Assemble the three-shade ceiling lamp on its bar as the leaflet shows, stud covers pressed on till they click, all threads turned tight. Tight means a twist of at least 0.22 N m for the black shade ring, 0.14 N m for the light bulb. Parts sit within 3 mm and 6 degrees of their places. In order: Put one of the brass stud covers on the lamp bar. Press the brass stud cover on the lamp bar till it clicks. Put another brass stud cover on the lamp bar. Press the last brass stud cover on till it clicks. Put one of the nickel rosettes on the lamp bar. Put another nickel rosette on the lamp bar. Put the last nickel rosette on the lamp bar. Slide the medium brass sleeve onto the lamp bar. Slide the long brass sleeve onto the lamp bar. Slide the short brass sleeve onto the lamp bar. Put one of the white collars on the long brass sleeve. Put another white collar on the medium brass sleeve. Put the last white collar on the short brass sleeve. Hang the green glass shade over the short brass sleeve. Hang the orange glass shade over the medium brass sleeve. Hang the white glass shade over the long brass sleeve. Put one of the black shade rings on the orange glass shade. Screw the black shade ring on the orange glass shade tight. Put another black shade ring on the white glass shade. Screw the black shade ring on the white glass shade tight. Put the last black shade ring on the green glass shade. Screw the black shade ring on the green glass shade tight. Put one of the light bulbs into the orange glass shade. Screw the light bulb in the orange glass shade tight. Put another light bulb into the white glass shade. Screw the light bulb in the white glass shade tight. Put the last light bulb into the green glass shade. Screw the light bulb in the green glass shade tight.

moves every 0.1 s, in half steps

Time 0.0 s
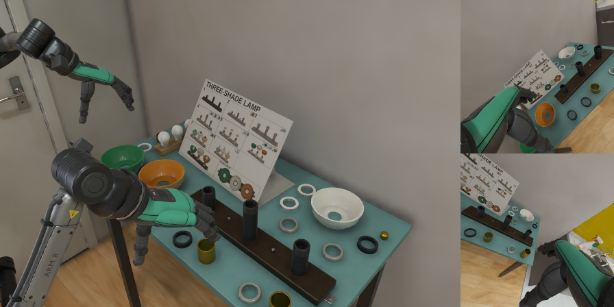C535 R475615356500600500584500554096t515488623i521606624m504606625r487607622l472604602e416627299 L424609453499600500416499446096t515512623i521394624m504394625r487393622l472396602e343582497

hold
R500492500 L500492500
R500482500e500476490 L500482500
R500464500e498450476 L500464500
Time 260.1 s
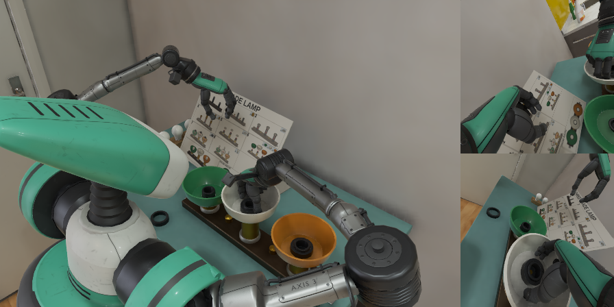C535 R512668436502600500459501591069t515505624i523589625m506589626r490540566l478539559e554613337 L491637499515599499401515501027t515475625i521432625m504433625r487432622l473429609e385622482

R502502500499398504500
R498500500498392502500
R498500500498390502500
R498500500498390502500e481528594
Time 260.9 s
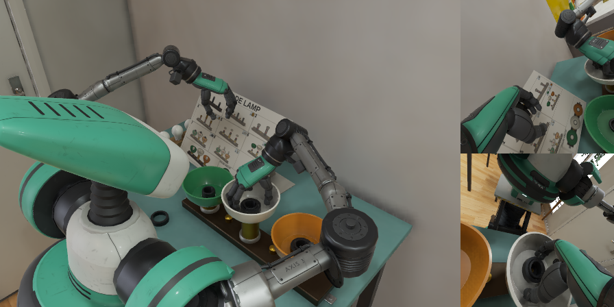C535 R512668436501600501406501465069t515505624i523589625m506589626r490540566l478539559e549627367 L492637499515599499401515501027t515475625i521432625m504433625r487432622l473429609e385622481

R498500498498388500500e447478582
R498500498498388498500e446462566
R500498500497390496500e442434552
R500498500497392496500e440418540
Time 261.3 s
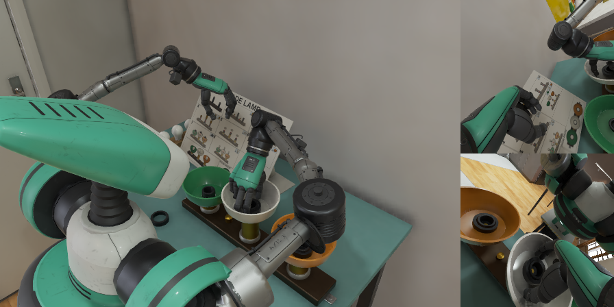C535 R512669436500600501458501409069t515505624i523589625m506589626r490540566l478539559e539620380 L492637499514599499401514501027t515475625i521432625m504433625r487432622l473429609e385622482

R500496498498420498500e455434522
R500498498498462498500
hold
hold
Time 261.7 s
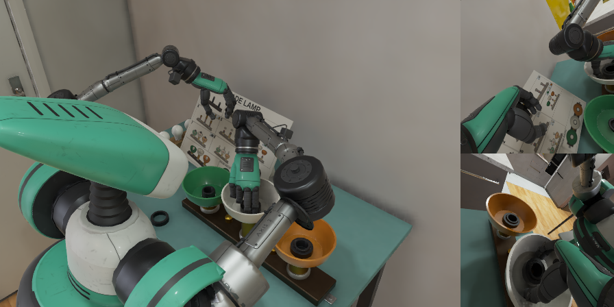C535 R512668436500600500493500400069t515504624i523589625m506589626r490540566l478539559e533611383 L491637499515599499401515501027t515475625i521432625m504433625r487432622l473429609e385622482

R500500500500500500500t500501500i500499500m500499500
Rt500505500i500496500m500495500
hold
Rt500504500i500495500m500495500
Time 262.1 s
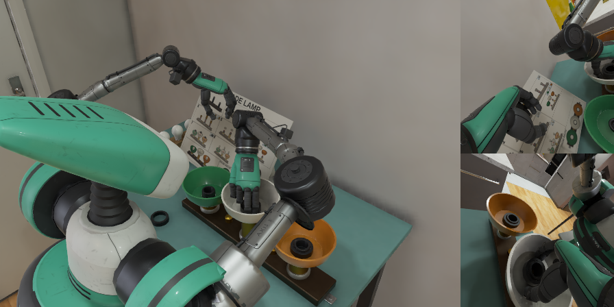C535 R512668436500600500493500400062t515508624i523586625m506585626r490540566l478539559e533611383 L491637499515599499401515501027t515475625i521432625m504433625r487432622l473429609e385622482

Rt500504500i500495500m500495500
Rt500504500i500495500m500495500
Rt500504500i500495500m500494500
Rt500504500i500495500m500499500
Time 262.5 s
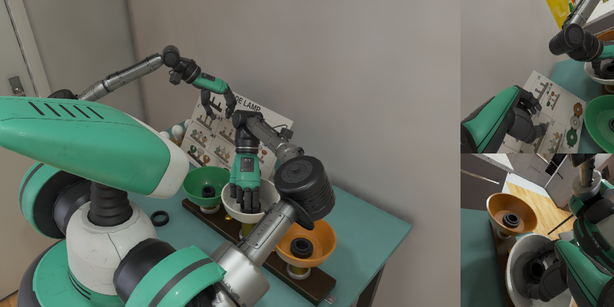C535 R512668436500600500493500400053t515512624i523580625m506580626r490540566l478539559e533611383 L492637499515599499401515501027t515475625i521432625m504433625r487432622l473429609e385622482

Rt500504500i500495500
R500500500t500504500i501500500
Ri500498500m500496499
Rt501511499i499494499m500492498r500501498l501500498
R500500500500502500500t502519497i499489498m500488497r500500497
R500500500500530500500t502519496l501500497e503500495
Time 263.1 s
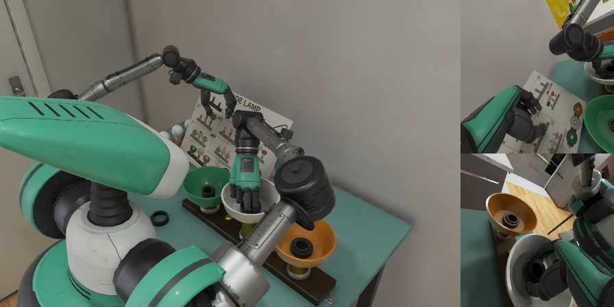C535 R512668436500600500491500400048t515516624i524578625m506579625r490540564l479539557e533611383 L491637499515599499401515501027t515475625i521432625m504433625r487432622l473429609e385622482

R500500500500572500500t502520496i499488498m500488497r500500497
R500500500500602500500t501520496r500500497l500500498e533504468
R500500500500610500500r500500497l500500498 Le498504500
R500500500500612500500r500500497l500501498e542492438
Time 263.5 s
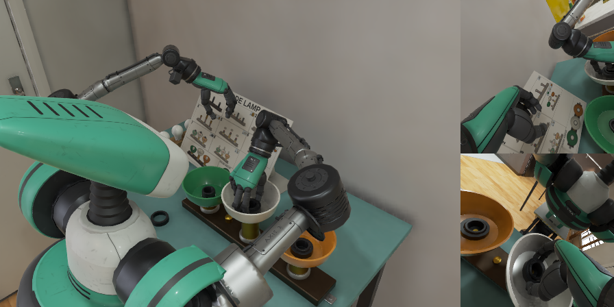C535 R512668435501600500437501422047t515516624i524578625m507579625r490540561l479539555e538612377 L492636499515599500401515501027t515475625i521432625m504433625r487432622l473429609e385622481

R500500502500612500500e557512428
R500500502500612500500r500501497l500501498e559526415
R500500502502612502500
R500500502502612500500
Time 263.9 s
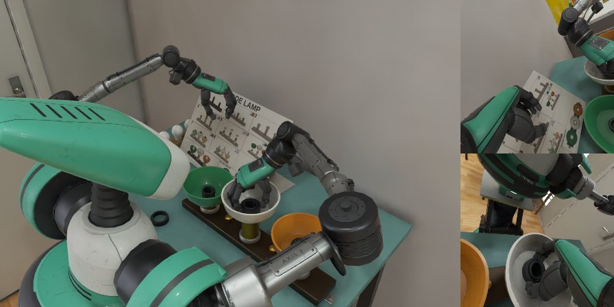C535 R512668435501600499400501498047t516516624i524578625m507579625r490541557l478541552e549615361 L492637499515599499401515501027t515475625i521432625m504433625r487432622l473429609e385623482

R500500502502612500500r500501499l500501498e524472401
R502500502502612500500
R502500502502610500500e496446417
R502500502502608500500r499501499
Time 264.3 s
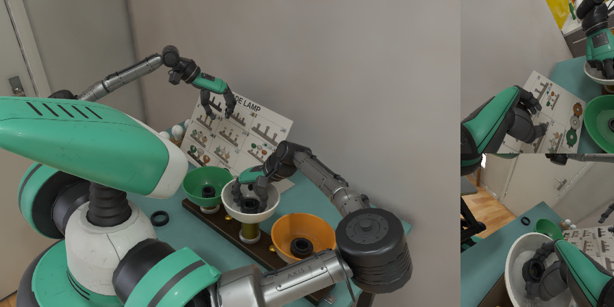C535 R512668435500600499421501562047t516516624i524578625m507579625r490542557l478542551e551607344 L491636499515599499401515501027t515475625i521432625m504433625r487432622l473429609e385622482

R502500502502604500500e456402455
R500500502502600498500
R500500502502596498500
R500500502500590498500e330348536
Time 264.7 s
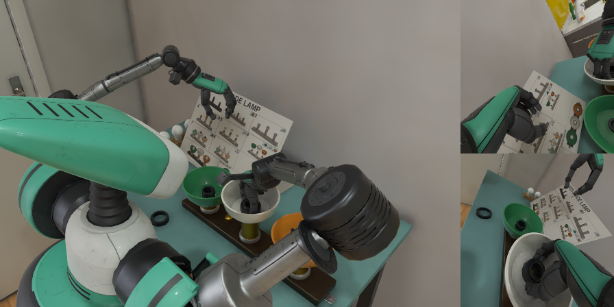C535 R511669436500600500488500599047t516515624i524577625m507578625r490542556l478542551e537584339 L491637499515599499401515501027t515475625i521432625m504433625r487432622l473429609e385622482

R504498499500578500500e327380543
R504498499500566500500e384436531
R504498499500560500500e448478519
R504500499500564498500e479496520
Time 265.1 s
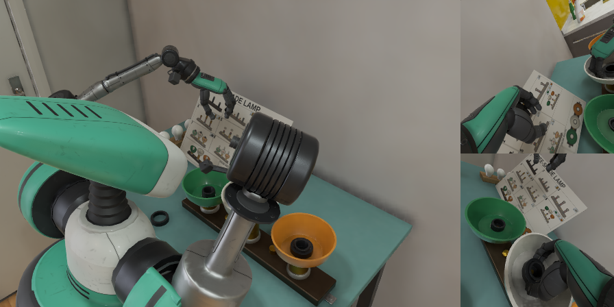C535 R511669436499600500533501594047t516515624i524577625m507578625r490542556l478542551e513568346 L491637499515599499401515501027t515475625i521432625m504433625r487432622l473429609e385623482

R504500499500584498500e495506531
R502500500500602498500t498521496i499490499m500490498r500501500e514518548
R500500500500610500500e529532564
R500498500500612500500e539548577
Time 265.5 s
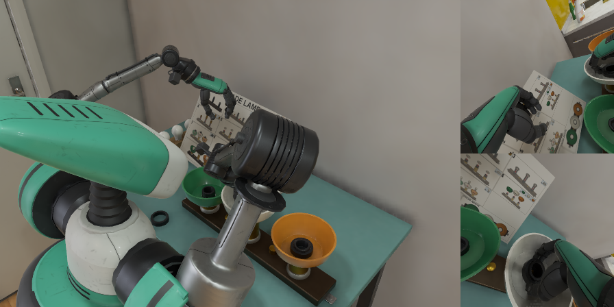C535 R511669436500600500586500551047t515515624i524577625m507578625r490543556l478542551e514571355 L491637499515599499401515501027t515475625i521432625m504433625r487432622l473429609e385623482

R502500498500612500500e545562586
R500500498498612500500e549578587
R499500496498612500500e540582583
R499500496498612500500
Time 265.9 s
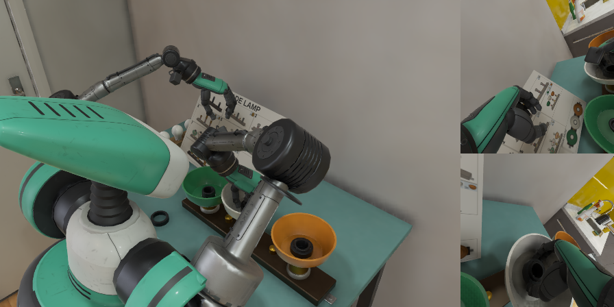C535 R512669436500600501597500476047t513515624i525576625m507578625r490543556l478542551e523585371 L492637499514599499401514501027t515475625i521432625m504433625r487432622l473429609e385623482

R497500496498610500500t503521496
R497500496498608500500
R495500497498602502500e487528535
R495500495498594502500t507521496m498488497e448490527
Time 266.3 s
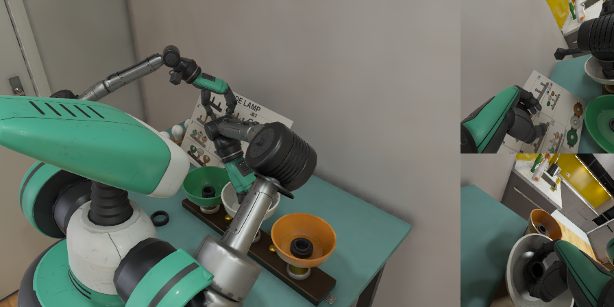C535 R512669436500600500556500417047t509516624i526576625m508579626r490543556l478542551e520592382 L492637499514599499401514501027t515475625i521432625m504433625r487432622l473429609e385623482

R495498495500564502500e438470514
R496498499502530500500t512521497m498489498
hold
Rt514521497i496489498
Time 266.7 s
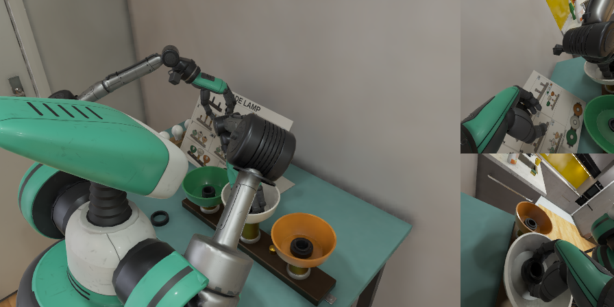C535 R511669435500600500539500408046t509516624i526577626m506578625r490543556l478542551e512589384 L491637499515599499401515501027t515475625i521432625m504433625r487432622l473429609e385623482

Rt512518497i497490498m499491498
R500498500t505507499i499496499m500496499
R500496500t499500500i501500500m501500500
Rt500499500i501501500m500501500
R500496502t500498500i500502500m500502500
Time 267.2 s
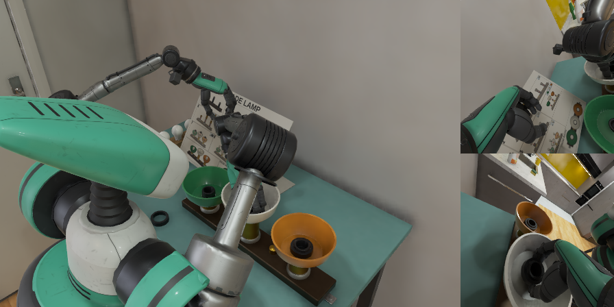C535 R511668435500600500539500408050t508514624i526579625m507579626r490543556l478542551e512589383 L491637499515599499401515501027t515475625i521432625m504433625r487432622l473429609e385623482

Rt501498500i500502500m500502500
R500498500t501496500i500505500m500504500
Rt503491500i499509500m500509499r500500503l500499501
Rt504492501i498508500m500508500r500499504l501498505
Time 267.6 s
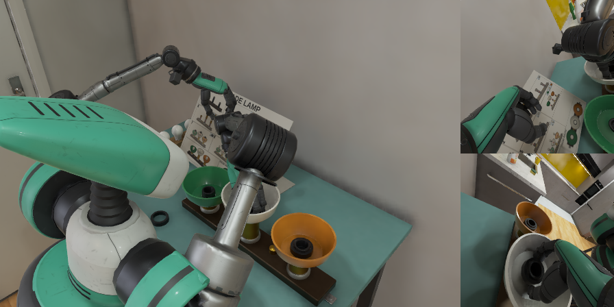C535 R511668436500600500538500407059t510510624i526584625m507584626r490543557l478542551e512589384 L491637499515599499401515501027t515475625i521432625m504433625r487432622l473429609e385623482

Rt504494501r501496505l500498504
Rt503498500m500501500r500498506l501498504
Rr500500504l501499505
Rr500501503 L491496508500496500500
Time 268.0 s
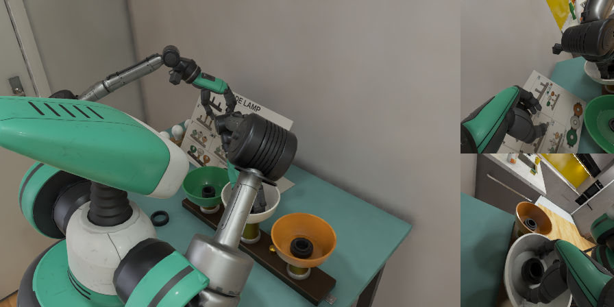C535 R511668436500600500538500407069t514505624i524589625m507589625r490540564l479539557e512589383 L492637499515599499401515501027t515475625i521432625m504433625r487432622l473429609e385623482

Rt501500500r500500502 L481494517500492500500
L463488536500484500500
L446486554500476500500
Rr500500501 L428486569502470500500
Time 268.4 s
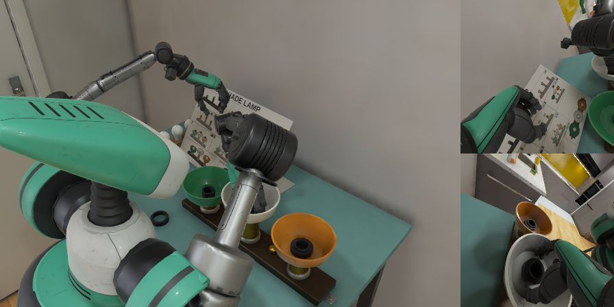C535 R512668436500600500538500407069t515505624i524589625m507589625r490540565l479539559e512589383 L485635506515599501401515491027t515475625i521432625m504433625r487432622l473429609e381623480

L419490576502466500500
L416496581500464500500
L416502581500464500500
L422510578500466500500
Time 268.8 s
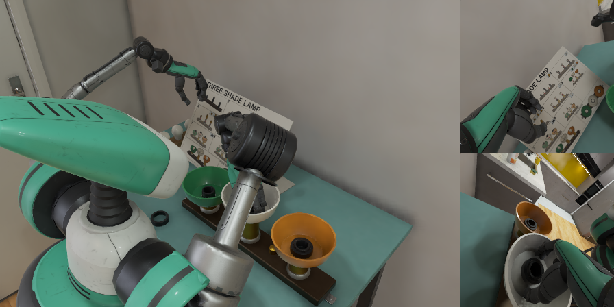C535 R511668436500600500538500407069t515505624i524589625m507589625r490540566l479539559e512589383 L469634522514599505407515467027t515475625i521432625m504433625r487432622l473429609e372626477

L430514568500470502500
L448512551500478502500
L465510534502484500500
L483504519
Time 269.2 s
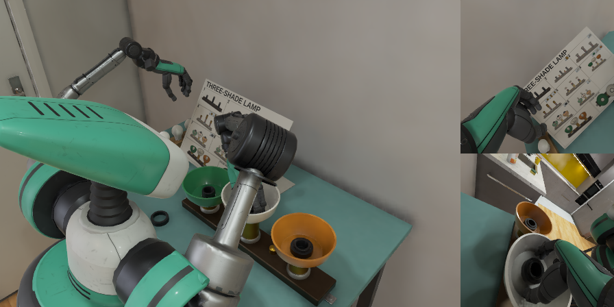C535 R511668436500600500538500407069t515505624i524589625m507589625r490540566l479539559e512589383 L457636534513599507414515452027t515475625i521432625m504433625r487432622l473429609e368628475

L493502507
R500494500500498500500 L498498500500500502500
R500486500500494500500e505498495
R500470498500486500500e513496490
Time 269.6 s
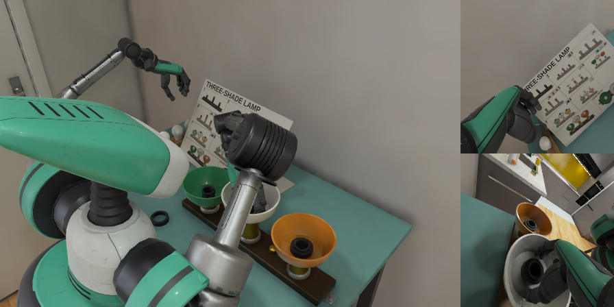C535 R511667436500600500540500408069t515505624i524589625m507589625r490540566l479539559e513588383 L456637535513599508414515451027t515475625i521432625m504433625r487432622l473429609e368628475

R498456498500480500500e519494483
R494440501500472500500e521494480
R487434504500464500500e521498482
R475442508500458500500e513498490
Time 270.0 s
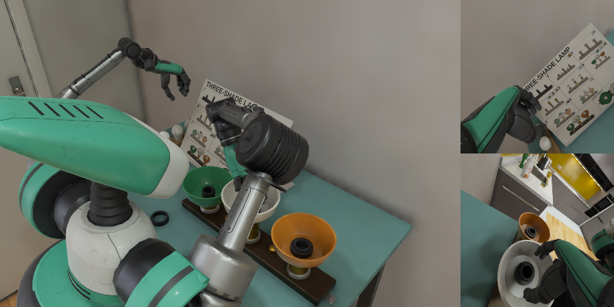C535 R511658436500600500553500415069t515505624i524589625m507589625r490540566l479539559e517587379 L456637535513599508414515451027t515475625i521432625m504433625r487432622l473429609e368628475

R462454512500452500500e501498496
R446474517500442500500e501508508
R436490519500432500500e513526516
R433498521500428500500e511530520
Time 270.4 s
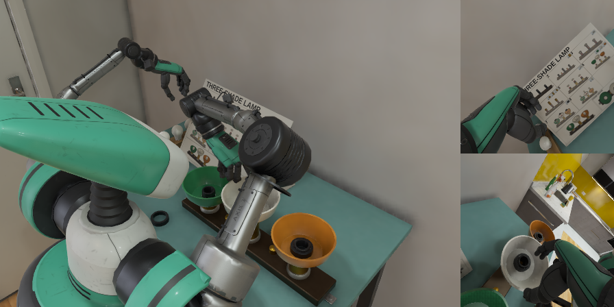C535 R500650439500600500584500446069t515505624i524589625m507589625r490540566l479539559e518589380 L456637535513599508414515451027t515475625i521432625m504433625r487432622l473429609e368628475

R433500521500428500500e499518516
R433502521500428500500e489502510
R431504522500426500500e487496506
R431508522500426502500e491498506
